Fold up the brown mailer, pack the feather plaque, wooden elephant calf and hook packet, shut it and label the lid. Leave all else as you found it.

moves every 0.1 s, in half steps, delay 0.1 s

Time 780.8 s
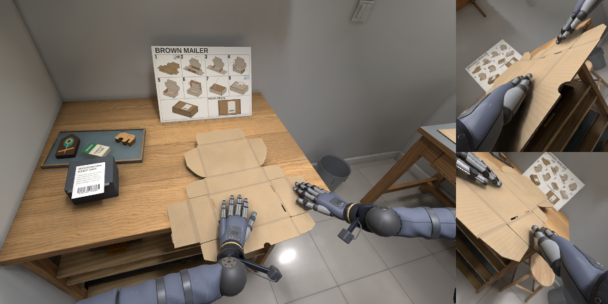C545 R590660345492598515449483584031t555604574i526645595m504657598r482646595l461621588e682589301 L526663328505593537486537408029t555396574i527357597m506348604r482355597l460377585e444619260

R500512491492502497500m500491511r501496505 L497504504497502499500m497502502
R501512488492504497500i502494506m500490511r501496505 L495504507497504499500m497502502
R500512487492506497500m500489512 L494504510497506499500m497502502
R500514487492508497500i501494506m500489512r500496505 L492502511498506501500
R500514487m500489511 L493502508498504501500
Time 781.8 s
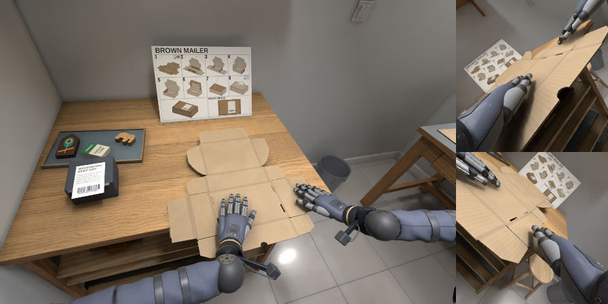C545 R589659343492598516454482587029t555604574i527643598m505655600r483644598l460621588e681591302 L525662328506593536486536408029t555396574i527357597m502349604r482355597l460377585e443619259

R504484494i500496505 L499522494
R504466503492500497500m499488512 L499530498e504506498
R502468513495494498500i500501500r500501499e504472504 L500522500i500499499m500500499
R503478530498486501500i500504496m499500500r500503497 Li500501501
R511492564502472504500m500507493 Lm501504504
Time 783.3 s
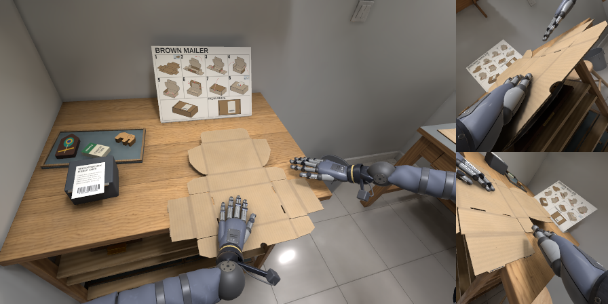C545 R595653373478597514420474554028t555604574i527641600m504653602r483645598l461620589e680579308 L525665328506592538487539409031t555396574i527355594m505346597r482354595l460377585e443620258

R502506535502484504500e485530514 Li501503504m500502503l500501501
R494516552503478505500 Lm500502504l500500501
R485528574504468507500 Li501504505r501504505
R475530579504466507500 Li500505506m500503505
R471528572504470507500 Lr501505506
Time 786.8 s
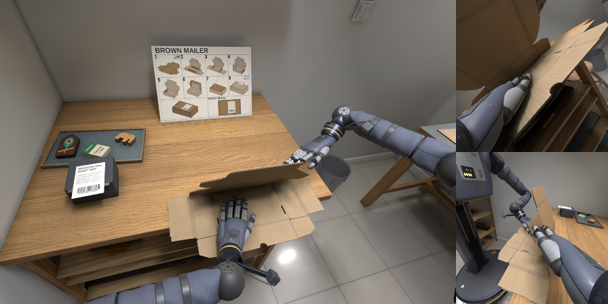C545 R584630360502583444405485474031t555604574i529647591m504654601r483645598l460621588e650584334 L525664328506592539486540409030t555396574i527357597m504346601r482355597l460377585e443620258

R483526484497498499500i498497505 Li501504504
R471528492500498500500e486506507
R464526500502500499500i498497504m500499502
R464526504504500500500i498498503
R467530505507500501500i498498503
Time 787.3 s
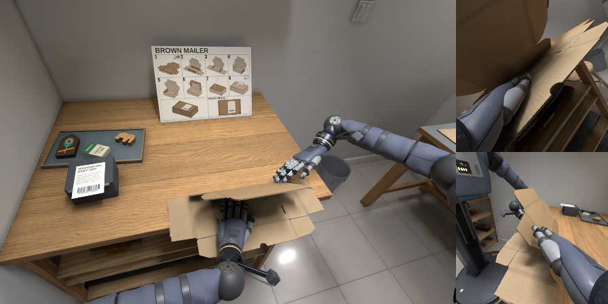C545 R578636357502582443405484474030t555604574i528645595m505654601r483645598l460621588e649587335 L525664328506592539486540409030t555396574i527357597m505346601r483355597l460377585e443620258

R470532506509502500500m500498501 Lm499507507
R472534507511502499500i499499501m500497502
R478538506513502498500i499499501m499499500 Li500504504
R486542503514500497500
R492532502510500497500i500499500m499500500 Lr500503504
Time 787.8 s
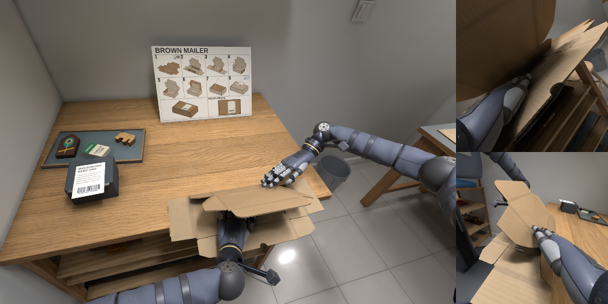C545 R570646359500588452405486474031t555604574i527645595m505654600r483645598l460621588e644591336 L525664328506592539486540409030t555396574i527357597m504346602r483355598l460377585e443620258

R498518501m499500501
Ri498496504 Lm499507508
Ri498497504m498498503 Li500504505r501504504
Ri497496505m498496505
R499520498506500495500m499495506
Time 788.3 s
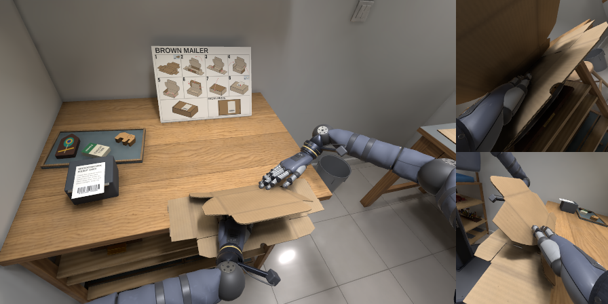C545 R570648359499588453405485474032t555604574i528647592m505656598r483645598l460621588e644592335 L525664328506592539486540409030t555396574i527357597m504346602r482355598l460377585e443620258

R497538499510500493500 Lm499507507r501503503
R500538500509498491500i497495506 Li501504504
R501530497i496493508m497494508e496496502
Ri495492510m496493509 Lm500507507
Ri494491512m495492510
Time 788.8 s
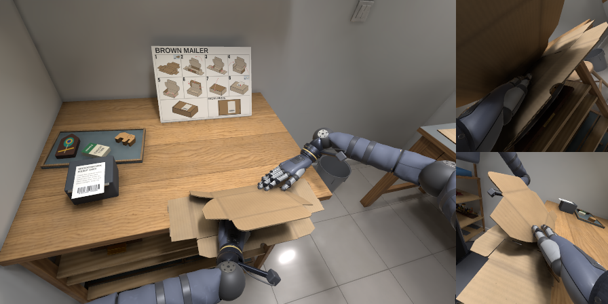C545 R569651359496591458405484474035t555604574i530649588m507659595r483645598l460621588e645593335 L525664328506592539486539409030t555396574i527357597m504346602r482355598l460377585e443620258

R502500499496498487500i494490513m495490511 Li501503504
R501474502489496487500i493489514m495490512l500499500
R501460511485496487500i495490512m497489511 Lm500507508
R503456521482496491500i497490511m500491508 Li500503503
R505458529485498496500i499493507m501495504l499504495 Lm499508508
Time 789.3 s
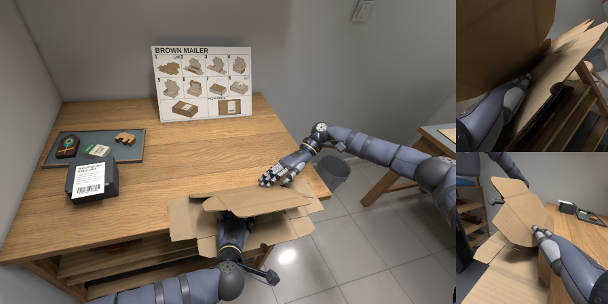C545 R569644361500586449405484474025t555604574i522640601m501648607r483645598l461618591e642591336 L525664328506592539486540409030t555396574i527356597m505346601r483355597l460377585e443620258

R504468531487500497500i500493506m503504497
R503474534490500498500i501496503m503506495 Li500504503
R503480534493502499500i502499501m502506494
R507486537496508500500i502501499m501504496 Li500504504
R508490539497512499500i503503498e481488507 Li500505505m499508508r500503504
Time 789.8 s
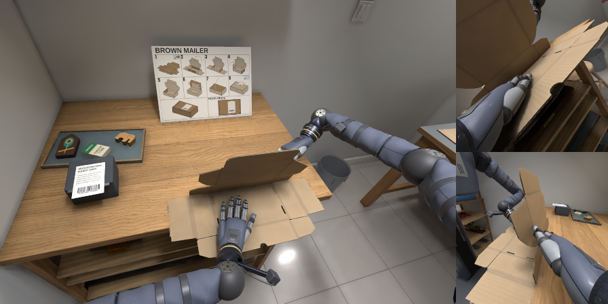C545 R571636370498580441404483479024t555604574i523634606m504652603r483645598l460620589e632589341 L525664328506592539486540409029t555396574i527357596m505346601r483355597l460377585e443620258

R513498540500516500500i504503497
R518506540504520500500i503506494 Lm499508509
R530512539511526504500i502506494 L497504499r500502502
R545516533516530505500i501506494 L497488499r500503503
R559520520521528505500 L493478504489508505500i500504505m499507507r500503503
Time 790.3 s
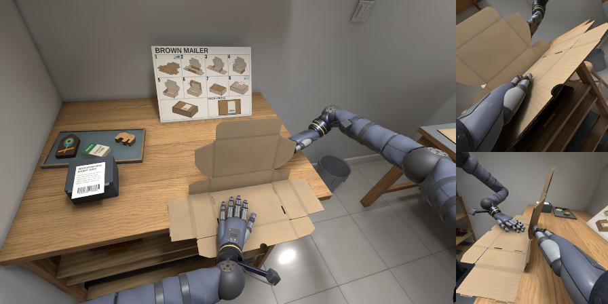C545 R576637380486583446402481496028t555604574i527642599m504654602r483645598l460620588e634588340 L525663328506592538486539409028t555396574i527359599m505348604r483356599l460377585e443619258

R570516506523526506500 L486470507487522506500m499506506r500500499
R589516494529528508500i500501499e618492433 L480464510487534509500i500497498m499502502r500498497
R607518487535530507500i500501499e627484413 L477460511485542510500i500495495m500497497r500497497
R585514487527522505500i500501499 L477460511483546511500m501494494r500498498
R537506493i500501499 L475460512484546512500m501494493
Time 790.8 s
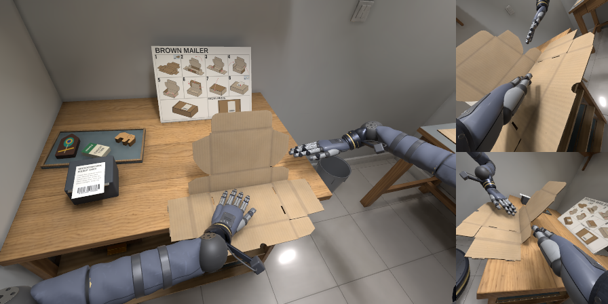C545 R599642381470592475405474517030t555604574i527645596m504654602r483645598l460620588e663587324 L520655330507597525458526413026t555396574i527358599m504352608r482355598l460377585e435604262

L473462513483544511500
L473464513483544511500e488386530
R498500501500500500500 L482470509490532507500m500499499e499412525
L495484503e500460509
L499498498497502499500e500496500
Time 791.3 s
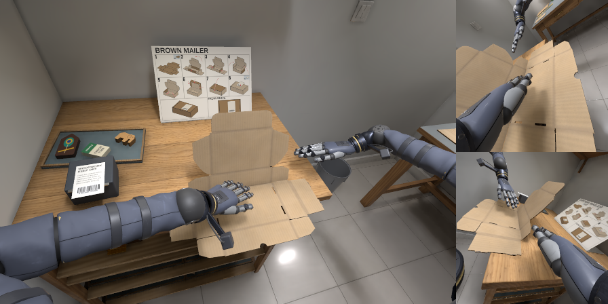C545 R601643381469592478405472517030t555604574i527645595m504654602r483645598l460621588e668587321 L515645332505599512428511432029t555396574i527357597m504347602r482355597l460377585e430576269

Le499504498
hold
hold
hold
L501500497
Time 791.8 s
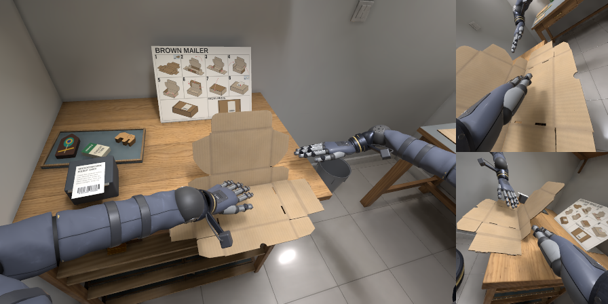C545 R601643381469592478405473517030t555604574i527645595m504654602r483645598l460621588e668587321 L515645332505599511428511432029t555396574i527357597m504347602r482355597l460377585e430576269

L503500496
hold
hold
hold
B495500500
B481500500
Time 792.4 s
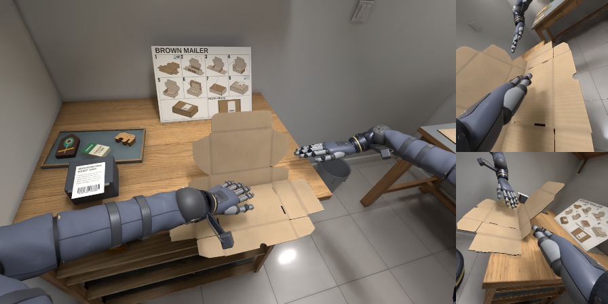C545 R601643381469592478405473517030t555604574i527645595m504654602r483645598l460621588e668587320 L515645331505599511428511431029t555396574i527357597m504347602r482355597l460377585e430576268

B466500500
B457500499
L503494487 B457500499
B465500500
B480500500
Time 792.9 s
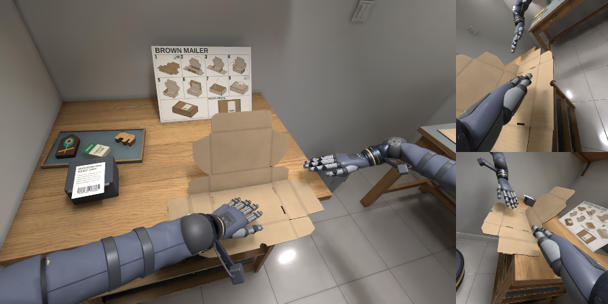C545 R606642363469593478405472517030t555604574i527645595m504654602r483645598l460621588e673587304 L520645314505599511428511432029t555396574i527357597m504347602r482355597l460377585e435576252

L496506511498500501500
hold
hold
hold
hold
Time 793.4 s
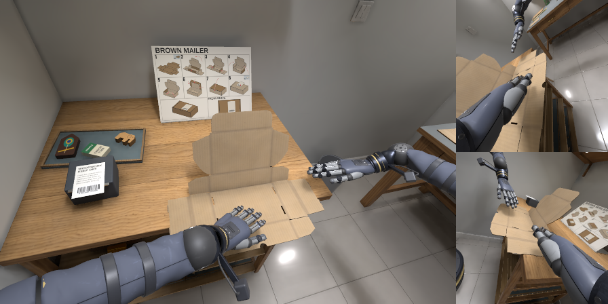C545 R607643360469592478405473518030t555604574i527645595m504654602r483645598l460621588e674587299 L521646310505599510428511432029t555396574i527357597m504347602r482355597l460377585e437576248

hold
hold
Lt501500500
Lt512509506i499505506m500503503r500502503
Lt523535522i498517516m501514512r501523517l501510509
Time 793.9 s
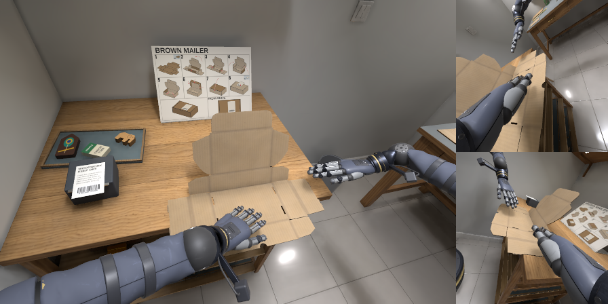C545 R607643360469592478405473518030t555604574i527645595m504654602r483645598l460621588e674587299 L521645310505599511428511432030t556397574i527357597m504347602r482355598l460377585e437576248

Lt511565540i498527522m502530520r504575518l507544519
Lt476586544i498526518m502535518r507598481l516576499
Lt445581529m501531511r506574453l516569467
Lt452553510i499512506m500518504l506538460
Lt469527498r501504481l506508473
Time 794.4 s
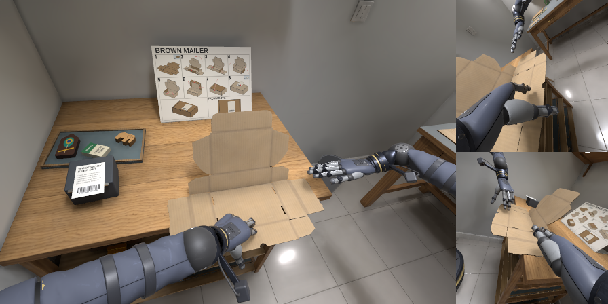C545 R607643359469592478405473518030t555604574i527645595m504654602r483645598l460621588e674587299 L521645310505599511428511432084t549485625i524387621m506385624r489456589l472453588e437576248

Lt487511497r501501493l504500494
Lt493505498m500501500r500499495l501500496
Re500512496 Lt496502500
Re498528492
Re497532490
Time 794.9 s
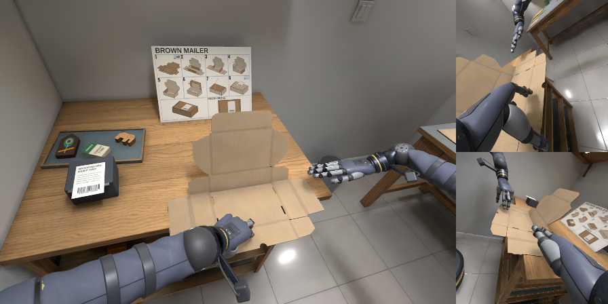C545 R607643359469592478405473518030t555604574i527645595m504654602r483645598l460621588e674590298 L521645310505599511428511432096t516513623i524396625m506393625r490460566l478461560e437576248

Re495532494
Re492536493
Re490536494
Re490534494
Re488536493
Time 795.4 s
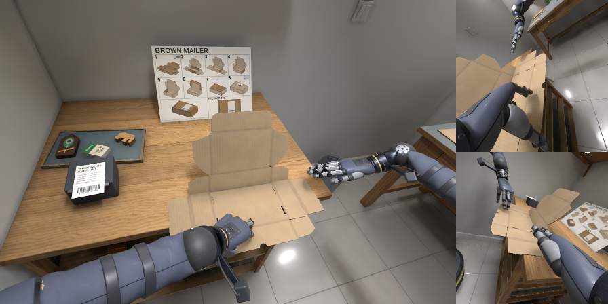C545 R607643359469592478405473518030t555604574i527645595m504654602r483645598l460621588e673597296 L521645310505599511428511432096t515512623i524396625m506393625r490459566l478461560e437576248

Re486536494
Re482536495
Re479538495
Re476538496
Re473540495
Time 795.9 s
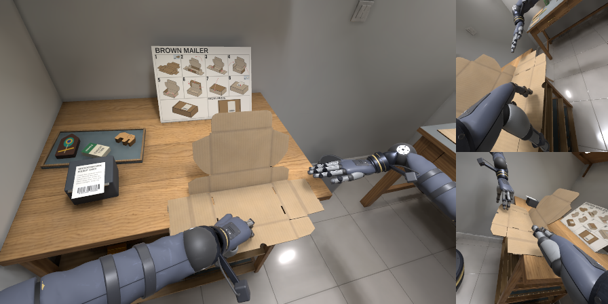C545 R607643359469592478406472518030t555604574i527645595m504654602r483645598l460621588e667609294 L521645310505599511428511432096t515512623i524396625m506393625r490459566l478461560e437576248

Re470538497
Re466538499
R498504479503502501500e488540475 L501498511498504501500t500494502i500505501m500505500
R499516431507506501500e534542423 L502496537496512502500i500505501
R501522394514510502500e564536381 L504492558496516504500t500494501i500503500m500505500
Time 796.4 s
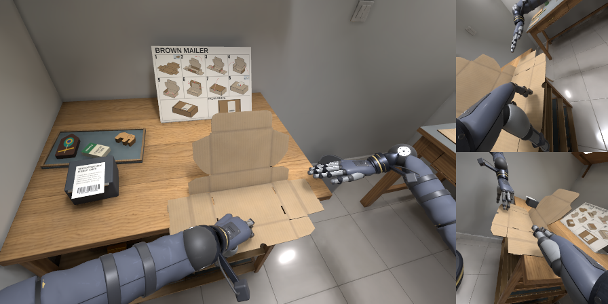C545 R607643358468592479406472518030t555604574i527645595m504654602r483645598l460621588e662618291 L521645311505599510427510432096t515511623i524397625m506395625r490459566l478461560e437575249

R502524381515512504500 L504490563494518505500i500498499m500504500
R499524380513512505500 L504490563494518505500
R495526382513510503500e529520361 L502492564496518504500i501495498
R493526387513508503500e506524363 L502494564496520504500t500495501m500503500r500500499
R493528399511508504500e504508373 L504494563496520504500t499500500i501494498m500501500r500501500
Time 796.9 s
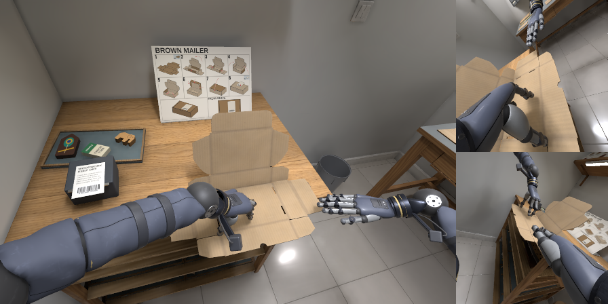C545 R607650325464593497409466525030t555604574i527645595m504654602r483645598l460621588e676627248 L522643329501600503415503447087t515505624i523404627m506401625r490459566l478461560e448570265

R487528415508508503500e501498394 L505492555496518504500t500501500i500496498
R477530431507506501500e489502414 L504496545496514502500i500497498m500499500
R464536444505506502500e477510431 L503500534496510502500i500497498
R447542452505506502500e469518446 L500504522499506503500i500496498r500499500
R434550457505506502500e460524455 L499506516501504502500i500496498
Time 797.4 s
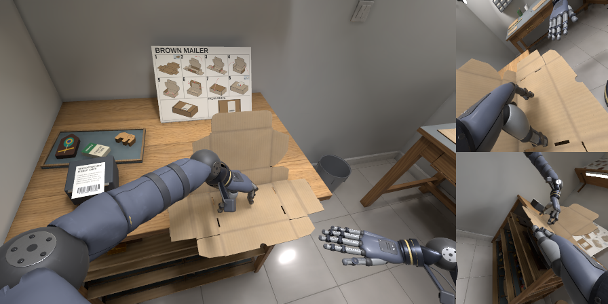C545 R602658306463593507412462528030t555604574i527645595m504654602r483645598l460621588e674628228 L523642341499600499409499458087t515505625i523405627m506402625r490460566l478461560e456574272

R422558458505506502500e449530460 L501510511498504501500t500498500i500492498m500501500
R418556465e443532466 L499514507t500490501i500496499m500505500r500500498l501500498
R426548472503504501500e444530472 L500516504t500483502i500501500m500508500r500500497
R437536484503506501500 L499516503t500503499i501500499m500498500r500500501l501500500
R443522497 L500518500t500509499i501500499r500500502
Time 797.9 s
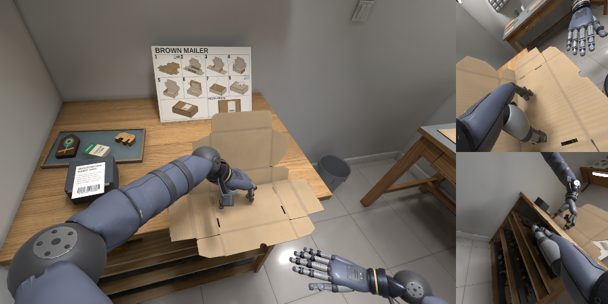C545 R580673295462592513414460531030t555604574i527645595m504654602r483645598l460621588e658637216 L523646344498600498408498461073t515494626i523403627m506408625r490460564l479461558e459577274

R444510510501504502500 L500518500
R444504521501504502500 L500518500l500500501
R440500527500504500500e438532519 L499522498
R439500530500506500500e439530521 Lm500496501
R452500524e463520525 L497520499m500495502
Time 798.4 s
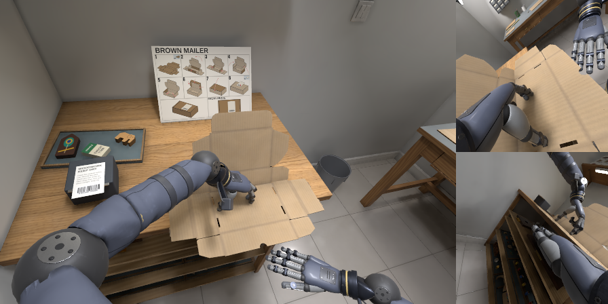C545 R566675299462591515415460534030t555604574i527645595m504654602r483645598l460621588e646644219 L523648344499600500408499461087t515505625i524402626m506405624r490460566l479461560e459579274

R478500513500502500500e487510515 Lm500494502
hold
R501500502 Lm499493502
Lm499492502
hold
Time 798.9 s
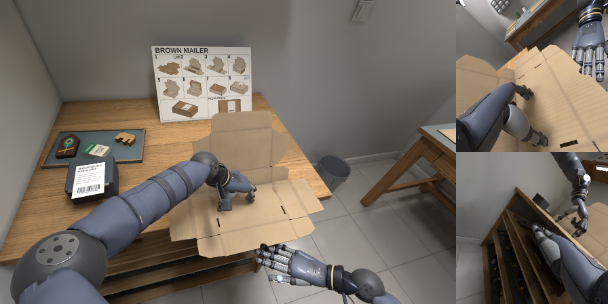C545 R559675302463591516416459536030t555604574i527645595m504654602r483645598l460621588e642646222 L523648344500600501408500461087t515505625i524402626m507405625r490460566l479461560e458579274

Lm499491502
R503502505 Lm498491501
Lm498490501
hold
R500502504 Lm498489501
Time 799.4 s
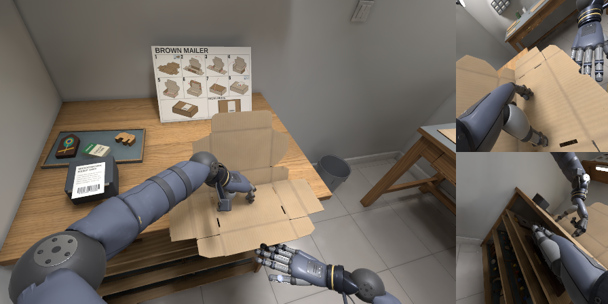C545 R559675302463591516416459536030t555604574i527645595m504654602r483645598l460621588e642646223 L523647344500600501408501461087t515505625i524402626m507404625r490460566l479461560e458579273

hold
R499500503 Lm498488500
R502476499 Lm498488500
R504448498499500498500 Lm498487500
R503436505497500495500
R501434515496500491500r499501499 L502520499
R497436526494500487500r499501498e471518559 Lt500498500i500501500m500499500r500500499
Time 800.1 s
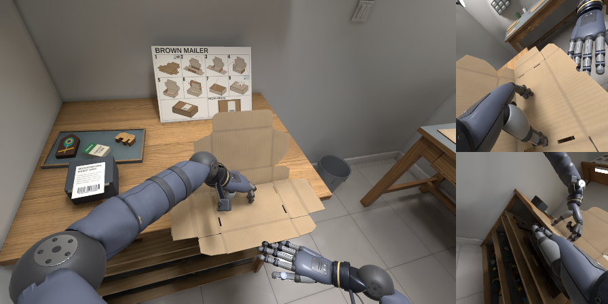C545 R560666302465592516415461536030t555604574i527645595m504654602r483643600l460621588e641647224 L523648344500600501408501461090t515505625i524402626m505399625r490460566l479461560e458579274

R495440536492500484500l500503496 Lt500492502i499504501m501505501r500500498l500499498
R491446545490500480500r499502498e481510616 Lt500486502i499507501m501509501r500500497l501500497
R490450552490500476500r499504496l498505493e487500636 Lt500485502m502509501r500500497l501500497
R492464555489500474500r499504495l497506491 Lt501485501i500507501m502509501r500500497l501500497
R490478556489500474500r498504494l496507490 Lt501490501i500504501r500500497
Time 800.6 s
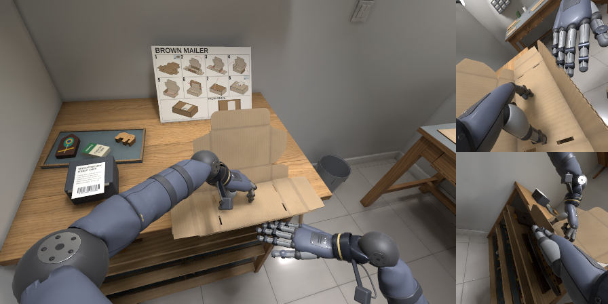C545 R560651311484598507409483539030t555604574i527645595m504654602r484643600l463618591e634649255 L523647345500600500408500460079t514498626i523406626m505402625r490460563l479461557e459579274

R492494546492500479500l496505491 Lt501496500i500501500m501505500r500500497l500500498
R494510537492500484500r496504494l497504493 L497522495497502504500t501500500i500499500m501503501r500500497l500500498
R494526525495500489500r494504493l500500498 Lt501503500m501501501l500500498
R495534518496502493500r494503494l501500500 Lt502504500i501498500r500499498l500499499
R498528510r494502495l501499500 Lt501505499i501497499m501500500r500498500
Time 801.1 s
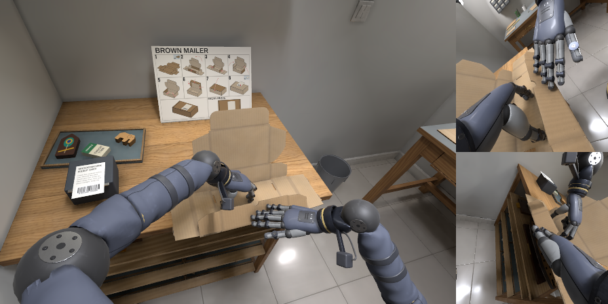C545 R559651319498600502408498539030t555604574i527645595m504654602r485645597l459623585e629647266 L523647345499600501408500460076t514496626i523406626m505404625r490460559l479461554e459579274

Rr493498500l501499500 Lt501504499m501499500r500499501l500499501
R496498502494500496500m499500500r493498500l500499500 Lt501503499r500500503l500500502
R500476496496500500500r492498500l499503496 Lt501503500i501498500l500501503
R506470486497502504500m500499501r492500496l499504495 Lt501503500r500500503
R516476474500502504500r493503494 Ll501500502
